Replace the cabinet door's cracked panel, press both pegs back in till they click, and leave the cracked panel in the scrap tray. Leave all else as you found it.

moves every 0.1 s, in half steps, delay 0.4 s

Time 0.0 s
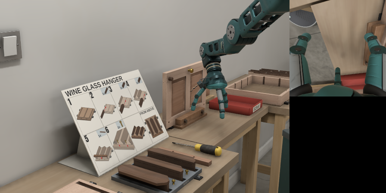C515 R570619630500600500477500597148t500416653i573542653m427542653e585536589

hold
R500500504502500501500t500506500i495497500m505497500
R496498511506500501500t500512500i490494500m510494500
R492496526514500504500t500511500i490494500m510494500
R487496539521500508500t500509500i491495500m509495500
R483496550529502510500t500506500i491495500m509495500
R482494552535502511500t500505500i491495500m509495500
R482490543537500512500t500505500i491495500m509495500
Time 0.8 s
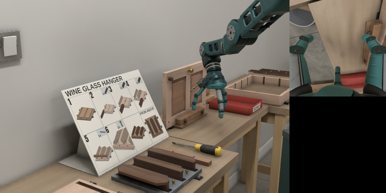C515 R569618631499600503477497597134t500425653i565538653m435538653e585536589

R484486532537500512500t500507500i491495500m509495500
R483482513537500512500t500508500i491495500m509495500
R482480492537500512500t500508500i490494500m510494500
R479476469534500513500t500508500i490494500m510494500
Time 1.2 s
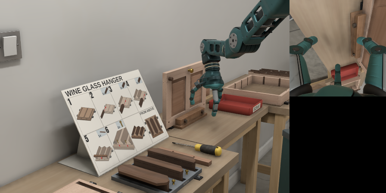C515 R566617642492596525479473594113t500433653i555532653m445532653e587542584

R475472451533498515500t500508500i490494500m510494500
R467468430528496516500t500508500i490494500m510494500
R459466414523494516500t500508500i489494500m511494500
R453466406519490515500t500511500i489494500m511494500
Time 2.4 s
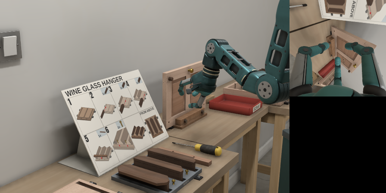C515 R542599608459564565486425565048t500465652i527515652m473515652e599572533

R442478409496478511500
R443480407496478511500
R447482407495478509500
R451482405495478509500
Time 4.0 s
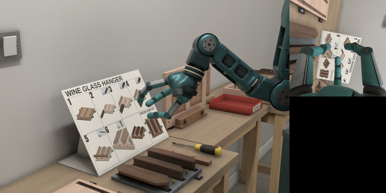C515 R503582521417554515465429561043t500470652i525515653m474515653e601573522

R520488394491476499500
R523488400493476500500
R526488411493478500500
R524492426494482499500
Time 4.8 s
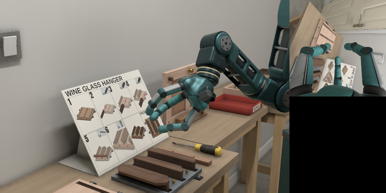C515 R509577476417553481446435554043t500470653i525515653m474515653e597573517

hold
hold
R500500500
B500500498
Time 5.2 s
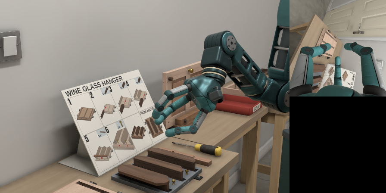C515 R512576467419553475442437552043t500470653i525515653m474515653e596573516

B500500491
B500500482
B500500472
R501500503 B500500464
B500500456
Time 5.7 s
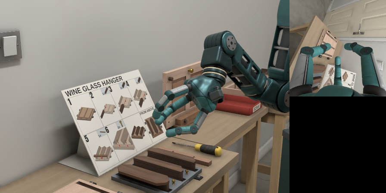C515 R512576467419553474442437552043t500470652i525515653m474515653e596573516

B500500449
B500500442
B500500436
B500500430
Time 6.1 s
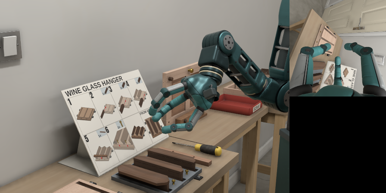C515 R510576475418553480446437556043t500470652i525515653m474515653e598573517

B500500426
B500500423
B500500420
B500500418
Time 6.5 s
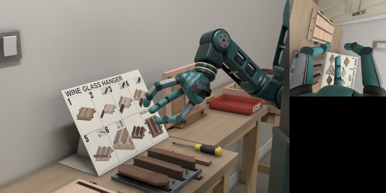C515 R507576493415553495456437564043t500470652i525515653m474515653e600573519

B500500417
R501500503 B500500417
B500500419
R500500500 B500500421
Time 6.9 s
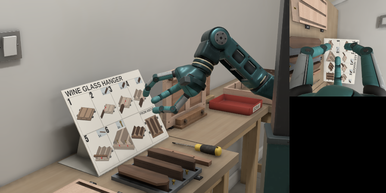C515 R508576517416553514472437573043t500470652i525515653m474515653e605573521

B500500425
B500500430
B500500435
B500500440
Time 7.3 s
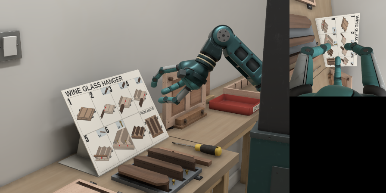C515 R515576543422553534491437577043t500470652i525515653m474515653e610573523

B500500446
B500500454
B500500462
R498500499 B500500471
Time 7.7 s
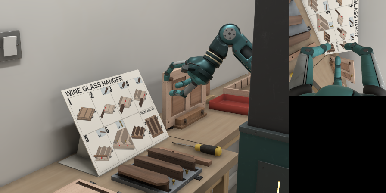C515 R526576562432553550508437577043t500470652i525515653m474515653e614573523

B500500479
B500500488
R499500497 B501500497
B506500505
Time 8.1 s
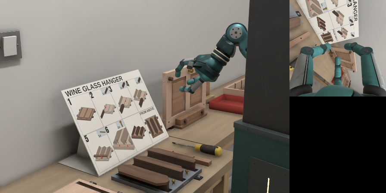C515 R535576574439553559519437575043t500470652i525515653m474515653e617573522

B513500511
B521500516
B528501522
B535501528
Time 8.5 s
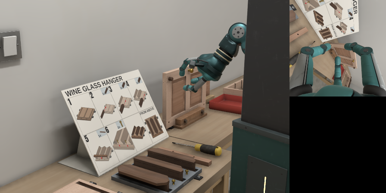C515 R538576577442553562522437575043t500470652i525515653m474515653e618573522

B542501531
B548501535
B554502540
R501500503 B559502544
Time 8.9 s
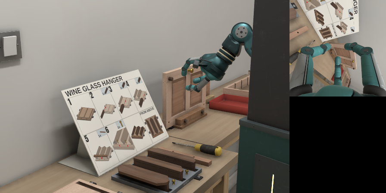C515 R541576578439553559519437575043t500470652i525515653m474515653e623573527

B563503546
B566503550
B569503551
B571504552
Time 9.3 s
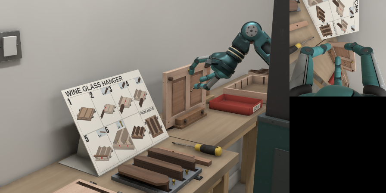C515 R548576584433553553510437577043t500470652i525515653m474515653e636573542

B572504554
R499500502 B572504552
B572504551
B570504551
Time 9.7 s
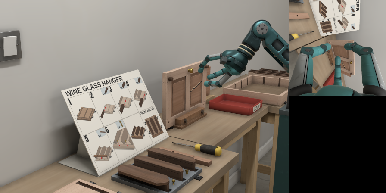C515 R558576593426553542499437578043t500470652i525515653m474515653e650573564

B567503549
R498500499 B564503546
B560503545
B556503541
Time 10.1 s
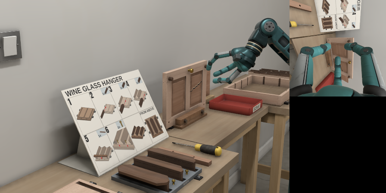C515 R566576605420553529486437577043t500470652i525515653m474515653e662573591

B551502536
B545502532
B538502528
B532501523
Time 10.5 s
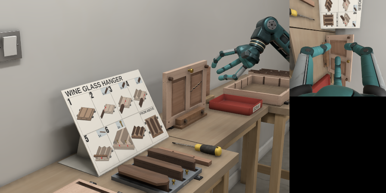C515 R572576616417553517475437574043t500470652i525515653m474515653e669573617

R499500497 B525501516
B517501511
B509501507
hold
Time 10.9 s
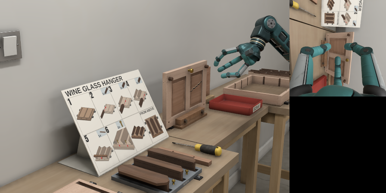C515 R575576625416553508468437571043t500470652i525515653m474515653e672573636

hold
hold
hold
hold
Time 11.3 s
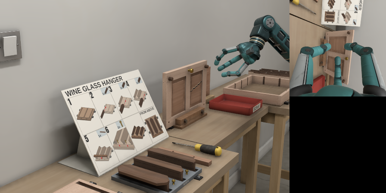C515 R576576630415553506465437570043t500470652i525515653m474515653e672573643

hold
hold
hold
B500500500
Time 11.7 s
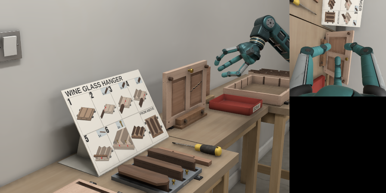C515 R576576629415553506465437569043t500470652i525515653m474515653e672573643

hold
hold
hold
hold
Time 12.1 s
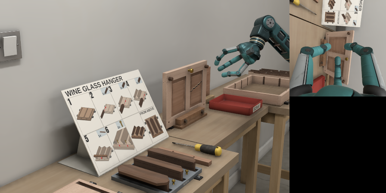C515 R576576629415553505465437569043t500470652i525515653m474515653e672573643

R496502500499502502500t500502500i498499500m502499500
R488504497499506506500t500505500i495497500m505497500
R477508496498512511500t500505500
R468512495497518517500t500505500i495497500m505497500
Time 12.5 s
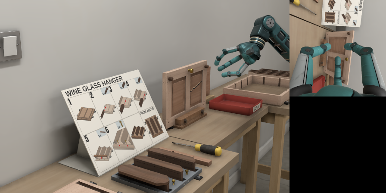C515 R576576629415553505465437569043t500470652i525515653m474515653e672573643

R459516495497522521500t500504499i495497498m505497498
R450518494495526525500t500513495i484490492m516490492
R447518495494528527500t500503499i495497498m505497498
R446518494494528527500t500498501i503502502m497502502
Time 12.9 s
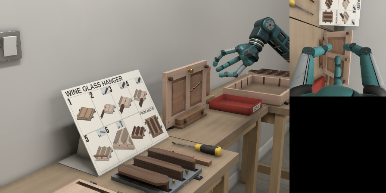C515 R573577628414549509471436572035t500474652i522513653m478513653e673573643

R447516492497528526500t500494503
R448516493497528526500
R447518492494526527500
R447518492494526527500
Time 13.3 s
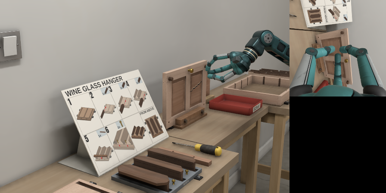C515 R563580628410535524496436577011t500484650i511506648m489506648e674573642

R450516494496526523500
R452514495497522521500
R452512503498516520500
R452510511500510516500
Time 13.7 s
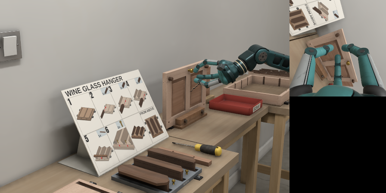C515 R552583627411519542524441577027t500478652i518511652m481511652e668572639

R450508522501504510500
R452506528503500506500
R459504527
R469502521
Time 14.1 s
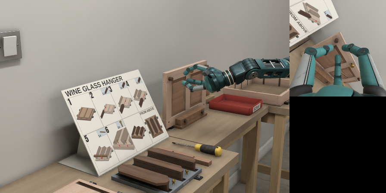C515 R541586626417506556546448572027t500477653i519511652m481511652e657568633

R478500515
R485500510
hold
hold
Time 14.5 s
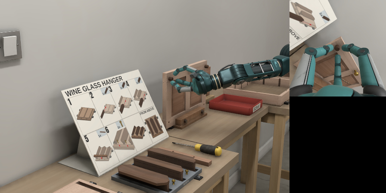C515 R531587631418500558550450571027t500477653i519511652m481511652e648564632

hold
R499500502t500503500i498499500m502499500
Rt500505500i496498500m504498500
Rt500501500
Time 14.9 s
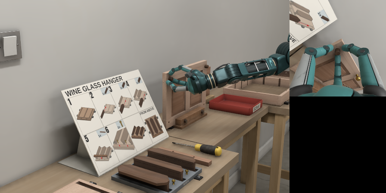C515 R528587634418500558550450571027t500477653i519511652m481511652e645563632

Ri496498500m504497500
Ri496498500m504497500
Ri496498500m504497500
Ri496497500m500500499
Ri496497500m499500500
